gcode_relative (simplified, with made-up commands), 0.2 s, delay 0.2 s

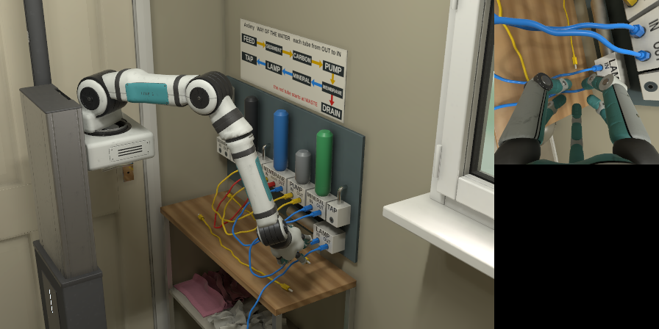R 496 -349 930, 63 46 -63, 57 -82 -3, 37, tips 0 -26 146, 25 -8 147, 15 22 146, -16 22 146, -25 -9 147. Base. Camera -578 -1834 1956, 48 79 -38, 85 -52 -1

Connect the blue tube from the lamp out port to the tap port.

G91 G1 X-14.9 Y0.2 Z1.1 A-6.2 B1.1 C12.7 S37.2
